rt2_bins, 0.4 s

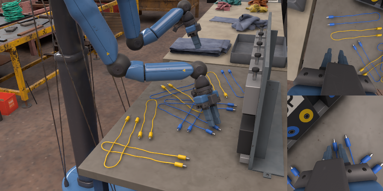R 599 -99 26, 40 -27 -87, -56 -83 0, 24. L 407 440 168, 38 3 -93, 9 -100 0, 24. Base. Camera 732 -1136 681, -35 82 -46, 93 37 -4

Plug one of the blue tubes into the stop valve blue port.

0 129 127 122 129 128 126 255 128 128 128 128 128 128 189 128 128 128
